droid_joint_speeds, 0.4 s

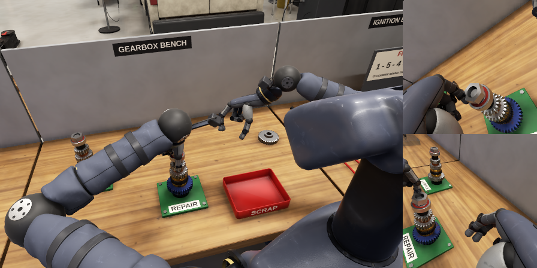R joints 82 45 -68 100 94 -62 32, 545 -74 1058, -24 40 -88, 86 50 0, 57, tips 15 11 124, 23 83 125, 6 83 125, -10 40 66, -21 39 59. L joints 86 41 -73 120 58 -95 73, 512 125 1037, 1 0 -100, -100 -1 -1, 38, tips 15 -12 124, 13 -87 125, 6 -43 74, -10 -41 66, -21 -40 59. Torso joints 665. Camera -64 255 1572, 75 -28 -61, -37 -93 -2

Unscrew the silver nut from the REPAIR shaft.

[0.01, -0.03, -0.01, -0.01, -0.02, 0.00, 0.02, 0.40, 0.000, 0.000, 0.000, 0.000, 0.000, 0.000, 0.000, 0.000, 0.000, 0.000, 0.000, 0.000, 0.000, 0.000, 0.000, 0.01, -0.11, -0.01, -0.12, 0.05, 0.18, -0.24, 0.66, 0.000, 0.000, 0.000, 0.001, 0.006, -0.001, 0.000, 0.000, 0.000, 0.000, 0.000, 0.000, 0.000, 0.000, 0.000, 0.000]
